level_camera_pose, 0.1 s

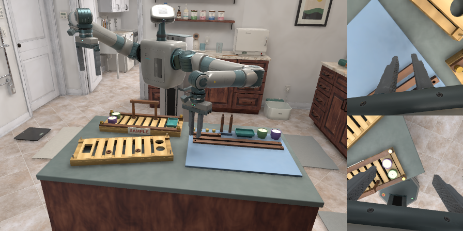R -421 318 1269, 0 100 0, -78 0 63, 128. L 112 550 1041, 0 100 0, -80 0 61, 29. Base. Camera 636, 1 40 91, 100 -2 0
R395579567500600500422500563128 L528638510500600500420500561029 B500500500

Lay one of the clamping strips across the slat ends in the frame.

L539638512500600500436500576029
